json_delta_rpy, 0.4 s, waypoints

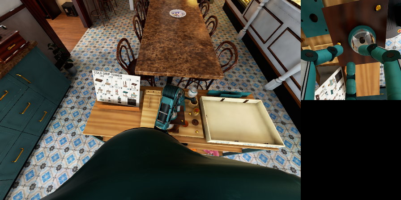R 400 -222 306, 1 -2 -100, -56 83 -2, 33, tips 0 -25 153, 21 12 152, -21 12 152. Base. Head -11 59. Camera 96 -13 935, 51 -10 -85, -19 -98 0

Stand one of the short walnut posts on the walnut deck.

{"arm": {"position": {"x": 153.2, "y": -27.9, "z": 35.6}, "rotation": {"roll": -3.6, "pitch": -9.7, "yaw": -7.9}, "grip": 0.24, "thumb": {"thumb_x": 0.0, "thumb_y": -0.7, "thumb_z": 0.0}, "index": {"index_x": 1.4, "index_y": 0.5, "index_z": -0.1}, "middle": {"middle_x": -1.5, "middle_y": 0.5, "middle_z": 0.0}}, "base": {"forward": 0.1, "left": 0.0, "turn_left": 0.0}}
